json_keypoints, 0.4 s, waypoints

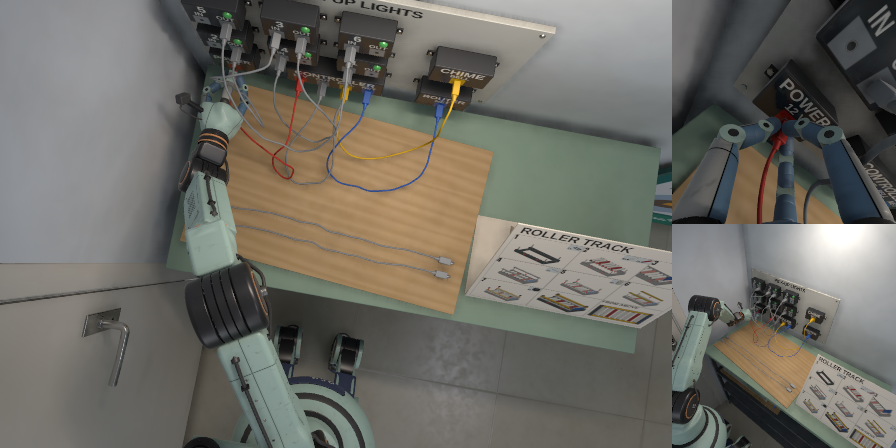R 706 295 978, 96 0 -29, 8 -97 24, 7, tips 0 -13 147, 6 3 143, -11 10 146. Base. Camera 347 27 2015, 8 -1 -100, 17 -98 2
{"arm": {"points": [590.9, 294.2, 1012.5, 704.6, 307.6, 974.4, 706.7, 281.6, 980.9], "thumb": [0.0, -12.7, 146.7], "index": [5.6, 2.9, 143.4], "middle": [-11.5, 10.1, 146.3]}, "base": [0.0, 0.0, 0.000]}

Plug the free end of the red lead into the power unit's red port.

{"arm": {"points": [595.0, 294.0, 1011.5, 709.0, 304.1, 974.2, 710.6, 284.7, 979.0], "thumb": [0.0, -2.2, 141.7], "index": [0.5, -0.1, 140.1], "middle": [0.0, 0.1, 139.3]}, "base": [0.1, 0.0, 0.000]}
